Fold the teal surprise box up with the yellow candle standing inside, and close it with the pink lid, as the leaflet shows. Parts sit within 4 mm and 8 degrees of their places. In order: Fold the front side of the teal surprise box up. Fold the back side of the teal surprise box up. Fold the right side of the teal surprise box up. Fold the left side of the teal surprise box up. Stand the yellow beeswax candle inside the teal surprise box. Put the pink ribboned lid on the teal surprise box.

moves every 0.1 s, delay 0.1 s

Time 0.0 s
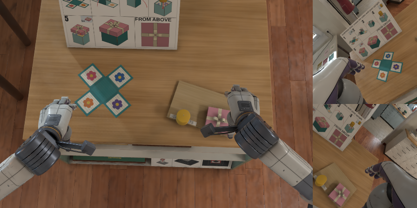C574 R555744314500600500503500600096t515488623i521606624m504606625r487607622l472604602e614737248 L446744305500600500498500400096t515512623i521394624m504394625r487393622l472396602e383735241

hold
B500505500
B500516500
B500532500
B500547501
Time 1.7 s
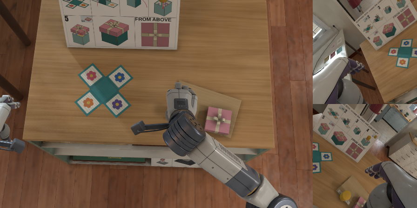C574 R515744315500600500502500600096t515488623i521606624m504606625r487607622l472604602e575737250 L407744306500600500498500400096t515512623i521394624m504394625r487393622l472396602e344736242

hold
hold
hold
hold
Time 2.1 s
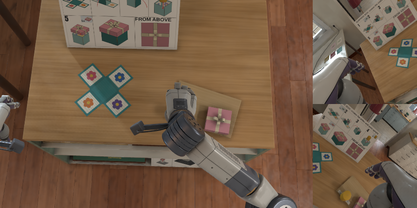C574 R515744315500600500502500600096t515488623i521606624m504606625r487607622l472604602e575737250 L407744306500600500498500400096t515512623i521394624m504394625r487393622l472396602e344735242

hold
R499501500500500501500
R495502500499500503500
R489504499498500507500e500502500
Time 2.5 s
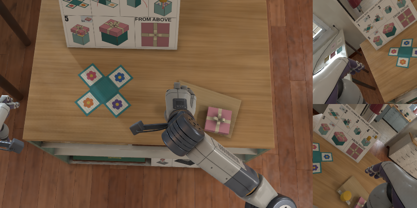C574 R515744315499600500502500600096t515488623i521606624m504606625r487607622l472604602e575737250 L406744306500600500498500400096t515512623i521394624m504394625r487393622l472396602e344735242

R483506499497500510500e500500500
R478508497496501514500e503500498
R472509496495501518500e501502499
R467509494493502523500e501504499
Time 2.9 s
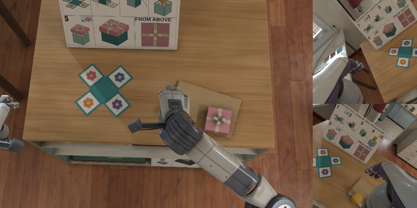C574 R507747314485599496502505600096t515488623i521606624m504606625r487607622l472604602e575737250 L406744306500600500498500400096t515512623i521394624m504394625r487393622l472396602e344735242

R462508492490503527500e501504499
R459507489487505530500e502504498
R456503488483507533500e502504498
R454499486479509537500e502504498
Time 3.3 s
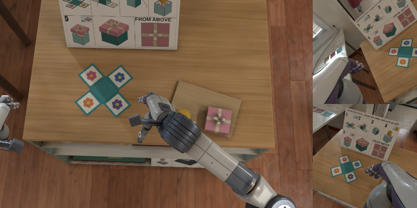C574 R492749311452586484503519598096t515488623i521606624m504606625r487607622l472604602e575739249 L406744306500600500498500400096t515512623i521394624m504394625r487393622l472396602e344736242

R455495486475512540500e503507497
R457488488470514542500e503507497
R462482492464517544500e504506496
R468477497459519545500e504506496
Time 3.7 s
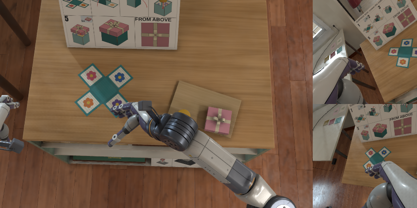C574 R473745305414543472499552585096t515488623i521606624m504606625r487607622l472604602e576741249 L406744306500600500498500400096t515512623i521394624m504394625r487393622l472396602e344735242

R476474504454520545500e504507496
R485473513449521546500e504507496
R495473523445522546500e504506496
R505476533442522545500e504505496
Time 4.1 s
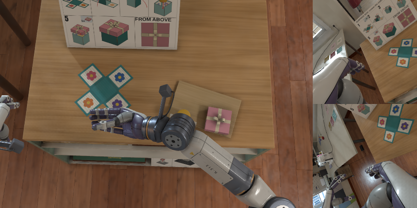C574 R464732308403475493474586544096t515488623i521606624m504606625r487607622l472604602e577743247 L406744306500600500498500400096t515512623i521394624m504394625r487393622l472396602e344736242

R514480539442521544500e501506498
R521486543442520543500e501505498
R526491545443519543500e501501499
R529496545445518542500
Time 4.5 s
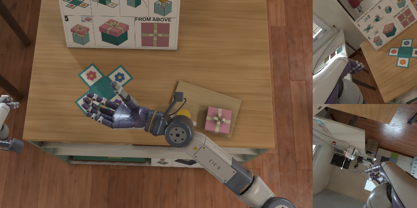C574 R471724325435443551431572492096t515488623i521606624m504606625r487607622l472604602e578745247 L406744306500600500498500400096t515512623i521394624m504394625r487393622l472396602e344735242

R530499544447516542500
R530501540449514542500
R528505535451513542500
R525508530454512540500
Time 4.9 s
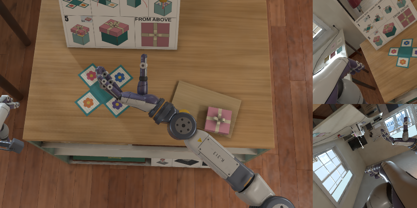C574 R484725343476471593403512479096t515488623i521606624m504606625r487607622l472604602e577744247 L406744306500600500498500400096t515512623i521394624m504394625r487393622l472396602e344736242

R522511526455511540500e496496504
R519514521456510538500e496496504
R516517515458509537500e497497503
R512518510459509535500e497496503
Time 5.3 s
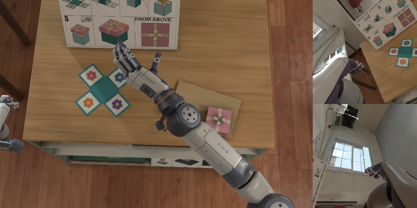C574 R493731353492523597410456503096t515488623i521606624m504606625r487607622l472604602e576742249 L406744306500600500498500400096t515512623i521394624m504394625r487393622l472396602e344736242

R509518506461509534500
R504517502462508532500
R501517499465507530500
R499515497467507528500e497495503
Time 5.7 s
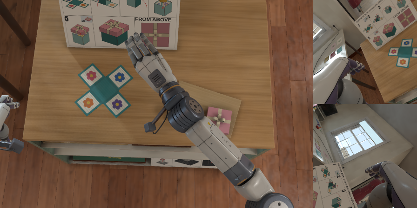C574 R495740354482563575439433542096t515488623i521606624m504606625r487607622l472604602e575741250 L406744306500600500498500400096t515512623i521394624m504394625r487393622l472396602e344736242

R497514494469506525500
R496511493471506523500
R495508491474505520500
R495507491476504518500e498495502
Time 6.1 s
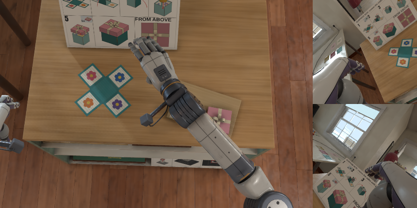C574 R493745351463580548465440572096t515488623i521606624m504606625r487607622l472604602e574740251 L406744306500600500498500400096t515512623i521394624m504394625r487393622l472396602e344736242

R495505491479503515500
R495503492482503513500
R495503493485502510500
R496502495488502508500
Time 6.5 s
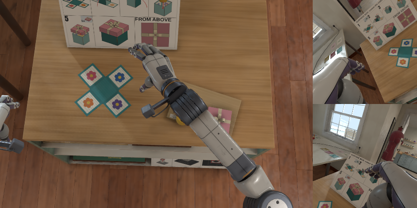C574 R491747347449581528479456587096t515488623i521606624m504606625r487607622l472604602e573739251 L406744306500600500498500400096t515512623i521394624m504394625r487393622l472396602e344736242

R497501496492501506500
R498500497495501504500
hold
hold
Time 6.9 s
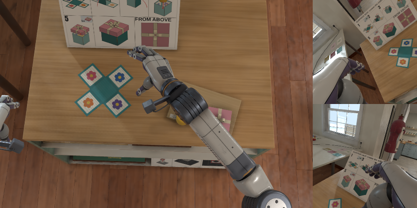C574 R489748345444580521483464592096t515488623i521606624m504606625r487607622l472604602e573739251 L406744306500600500498500400096t515512623i521394624m504394625r487393622l472396602e344736242

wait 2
R500503500 L500503500
R500509500e501505499 L500509500e499509500
R500517500e501512499 L500516500e499515500
R500523501e501519499 L500523500e499520499
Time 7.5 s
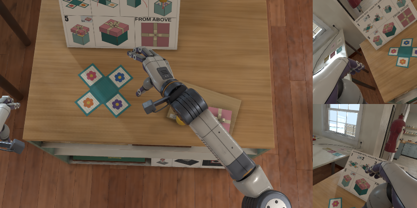C574 R489750345444580521483464592096t515488623i521606624m504606625r487607622l472604602e573740251 L406746306500600500498500400096t515512623i521394624m504394625r487393622l472396602e344737242

R500526501e500523500 L500526501e499522499
R501524500e500523500 L500524500e499523500
R500520500e500521500 L500521500e500521500
R500520500e500521500 L500520500e500521500
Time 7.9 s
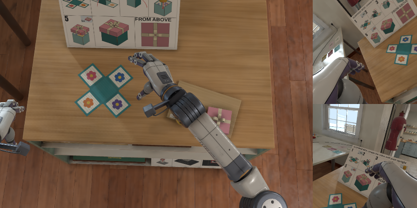C574 R490759345444580521483464592096t515488623i521606624m504606625r487607622l472604602e573748251 L406756306500600500498500400096t515512623i521394624m504394625r487393622l472396602e344745241

R500522500e500522500 L500522500e500522500
R500524500e500524500 L500524500e500524500
R500524500e500524500 L500524500e500524500
R500523500e500523500 L500523500e500523500
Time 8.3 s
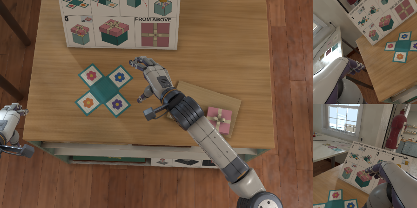C574 R490767345444580521483464592096t515488623i521606624m504606625r487607622l472604602e573756251 L406764306500600500498500400096t515512623i521394624m504394625r487393622l472396602e344753241

R500522500e500522500 L500523500e500523500
R500522500e500522500 L500522500e500522500
R500523500e500523500 L500523500e500523500
R500522500e500523500 L500521500e500522500
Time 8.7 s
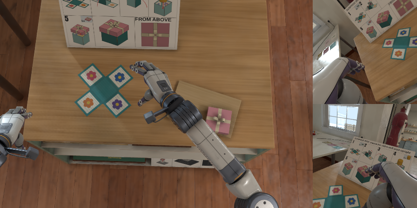C574 R490776345444580521483464592096t515488623i521606624m504606625r487607622l472604602e573765251 L406773306500600500498500400096t515512623i521394624m504394625r487393622l472396602e344762241

R500522500e500523500 L500522500e500523500
R500523500e500524500 L500523500e500524500
R500523500e500524500 L500524500e500524500
R500520500e500522500 L500520500e501523501
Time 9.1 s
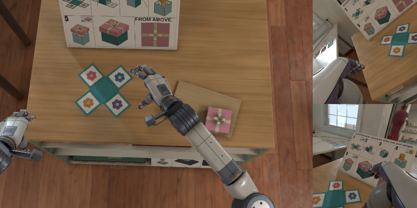C574 R490785345444580521483464592096t515488623i521606624m504606625r487607622l472604602e573774251 L406781306500600500498500400096t515512623i521394624m504394625r487393622l472396602e344770241

R500513500e499516501 L500513500e501516502
hold
hold
hold
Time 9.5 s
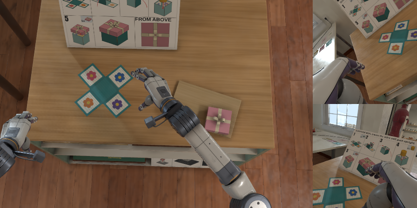C574 R490789345444580521483464592096t515488623i521606624m504606625r487607622l472604602e573780251 L406786306500600500498500400096t515512623i521394624m504394625r487393622l472396602e344777242

hold
hold
Lt500501499i500498499
Lt500508497i500491496m500495498r500498499
Lt499515492i500484491m500490494r500492495l499495497
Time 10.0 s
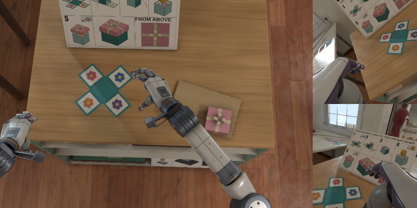C574 R490789345444580521483464592096t515488623i521606624m504606625r487607622l472604602e573780251 L406786306500600500498500400096t515513623i521394624m504394625r487393622l472396602e344777242

Lt500520487i500479485m500482487r500485490l499489492
Lt501516487i500484488m500482486r500483488l498483485
Lt500509491i500490490l499487488
Lm500494495r500492494
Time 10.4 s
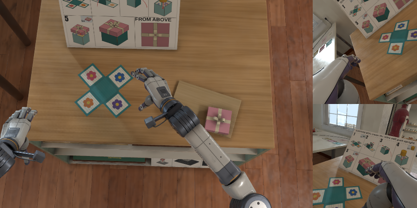C574 R490789345444580521483464592096t515488623i521606624m504606625r487607622l472604602e573780251 L406786306500600500498500400096t516534609i521373611m504374611r487376610l470381591e344777242

Lr500494495l499496495
Lt500501499l499497496
L505503505500501500500
L513508513500503500500
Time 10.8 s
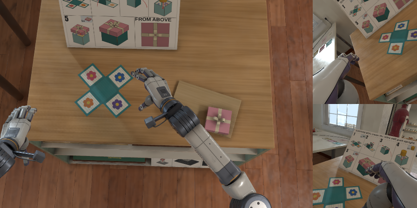C574 R490789345444580521483464592096t515488623i521606624m504606625r487607622l472604602e573780251 L406786306500600500498500400096t515536606i521370607m504370608r487369604l470377586e344777242

L524514524500507500500
L533519533500511500500
L538522539500515500500
L540523541500517500500
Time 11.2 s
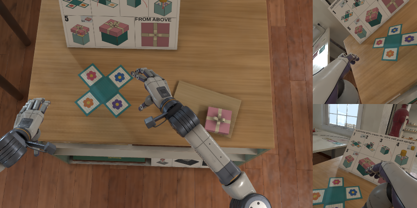C574 R490789345444580521483464592096t515488623i521606624m504606625r487607622l472604602e573780251 L416791315500600500488500401096t515536606i521370607m504370608r487369604l470377586e350779247

L540524542501517500500
L541523541501516500500
L540523541501516499500
L541523541501517499500
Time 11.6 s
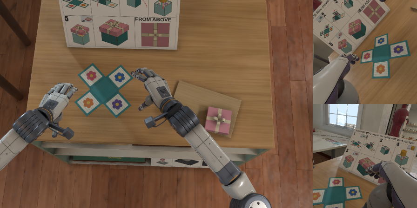C574 R490789345444580521483464592096t515488623i521606624m504606625r487607622l472604602e573780251 L431799331500600499466499406096t515536606i521370607m504370608r487369604l470377586e362783257

L540523541501517500500
L540523541501517500500
L539525540501516500500
L537529538501514499500
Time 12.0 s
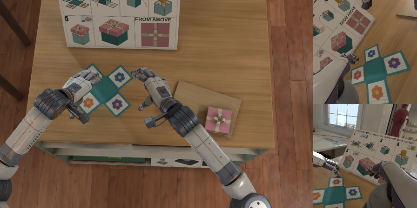C574 R490789345444580521483464592096t515488623i521606624m504606625r487607622l472604602e573780251 L446808346500600499446499416096t515536606i521370607m504370608r487369604l470377586e380785266

L529531530501510499500
L519531519
L508523509501502500500
hold
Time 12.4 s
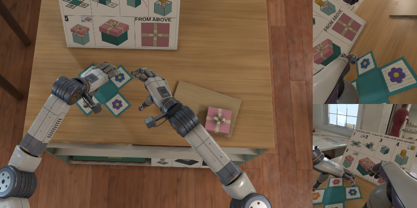C574 R490789345444580521483464592096t515488623i521606624m504606625r487607622l472604602e573780251 L456820356500600499437499422096t515536606i521370607m504370608r487369604l470377586e398786270

L500503501501500500500
hold
hold
L501509500
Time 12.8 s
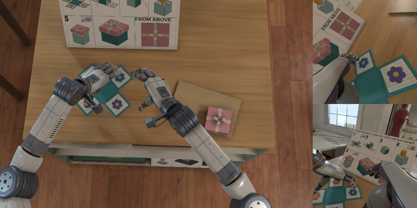C574 R490789345444580521483464592096t515488623i521606624m504606625r487607622l472604602e573780251 L456821357500600500437500423096t515536606i521370607m504370608r487369604l470377586e399788270

L501517499e497506499
L501522499
L500518499
L500513497500503500500
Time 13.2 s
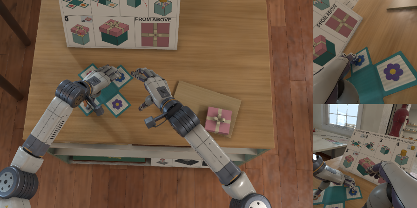C574 R490789345444580521483464592096t515488623i521606624m504606625r487607622l472604602e573780251 L456827357500600500437501423096t515537606i521370607m504369607r487369604l470377586e398790270

L499513493499508501500
L498513489499514501500
L497513485499519501500t500499501m502503503
L495512483499521500500i501502500m502504503
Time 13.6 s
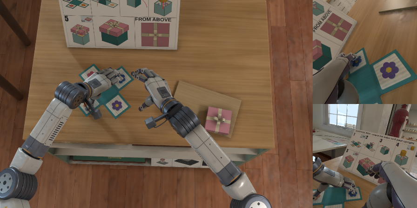C574 R490789345444580521483464592096t515488623i521606624m504606625r487607622l472604602e573780251 L457827354500600501428501430096t516537605i520369607m502367606r487369604l470377586e397791269

L496512482499522500500m503505504
L496512482499522500500
L496512483499522500500i501501501m504506504
L495512483498522500500t498498502m504507505
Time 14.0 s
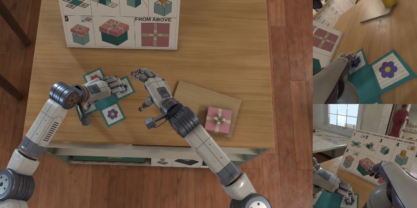C574 R490789345443580521483464592096t515488623i521606624m504606625r487607622l472604602e573780251 L456827348500600502413501452096t516537605i521371606m502366606r487369604l470377585e394793269

L496512484498522501500m505507505
L496513486499519501500m505508505
L497511489499515501500t497498502
L497504493498509501500m505509506
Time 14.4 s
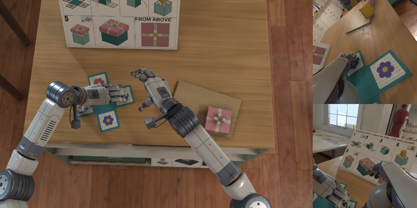C574 R490789345444580521483464592096t515488623i521606624m504606625r487607622l472604602e573780251 L456827343501600502404501474096t516537606i521371607m503367607r487369604l470376585e394794268

L496495497498505501500m504509506
L497478499m503509505
L498464499i499499500m501508504e501478504
L500467499t501501499m498499499e501480503
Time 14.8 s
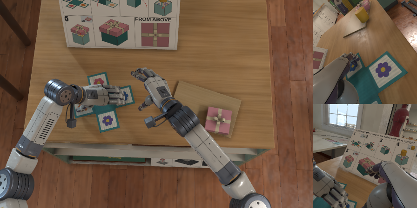C574 R489789345444580520483464592096t515488623i521606624m504606625r487607622l472604602e573780251 L455823342500600500402500479096t513535607i522371607m507375612r487369604l469376585e394792269

Lm497495497e500488502
Lm498494496
L500501501m499496498
hold
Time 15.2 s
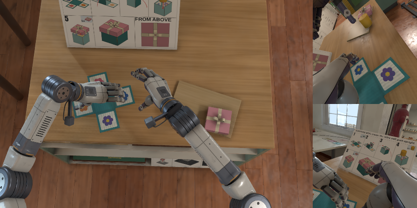C574 R490789345444580521483464592096t515488623i521606624m504606625r487607622l472604602e573780251 L455816341500600500402500480096t514536607i521370607m505371609r487369604l469376585e394787270

Lt505497502
Lt533477510i502496497m500497500r500499500
Lt559445505i504492494m500490500r499498500l498499499
Lt560414486i505491493m500481496r497492497l495499499
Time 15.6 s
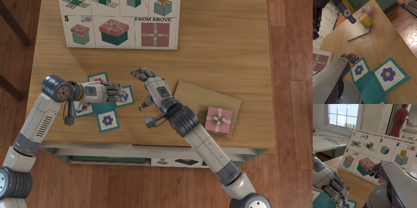C574 R490789345444580521483464592096t515488623i521606624m504606625r487607622l472604602e573780251 L455816341500600500402500480096t536523614i522367605m504367608r487368604l469376585e395787270

Lt527400465i504491493m500483494r496491497l492499498
Lt484414462m500492497r496491495l493500499
Lt471449476m500498499
Lt482482493i500503503m500501501l498498497
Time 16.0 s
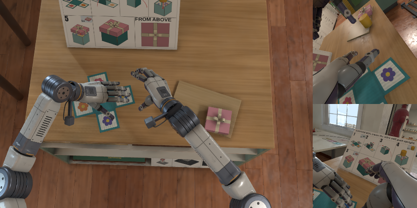C574 R490789345444580521483464592096t515488623i521606624m504606625r487607622l472604602e573780251 L455816341500600500402500480040t573407577i527357597m504348603r483356599l462377585e395787270

Lt493496500i499518513m500508507r500504503l498498497
Lt501503503i497541515m500534516r502521513l501508507
Lt501503503i497549505m500555511r503544514l504529515
Lt501504504i498539495m500548500r504554503l507546509
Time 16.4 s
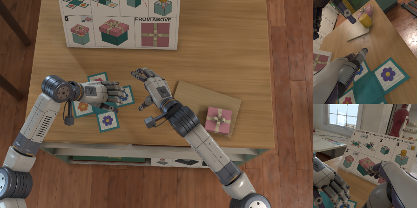C574 R490789345444580521483464592096t515488623i521606624m504606625r487607622l472604602e573780251 L455816341500600500402500480004t562400576i524389613m504373618r484371609l461382591e395787270

Lt502504503i499519494m500528494r502540494l506542497
Li500508497r501519493
Li500503498m500507497r500506497
Ll501503497
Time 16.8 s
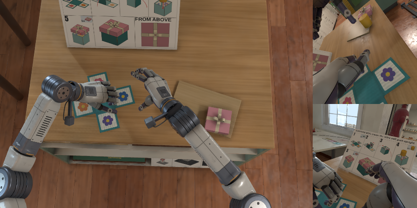C574 R490789345444580521483464592096t515488623i521606624m504606625r487607622l472604602e573780251 L455816341500600500402500480000t564404579i523418606m504413614r487420606l467429593e395787270

Rm500499500
Ri498500500m500485500r500492501l500498501
Ri496500500m500453485r500462496l502480507
Ri495500500m501446465r502438471l505449498
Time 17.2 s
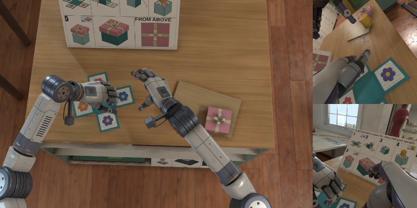C574 R490789345444580521483464592096t515488623i520606624m504595625r487600622l472602603e573780251 L455816341500600500402500480000t564404579i523419605m504416612r486421606l469431591e395787270

Rm502461454r502449450l507439471
Ri498500500m502484466r503476452l505461452
Rl502488464
Rr500500492l500502486
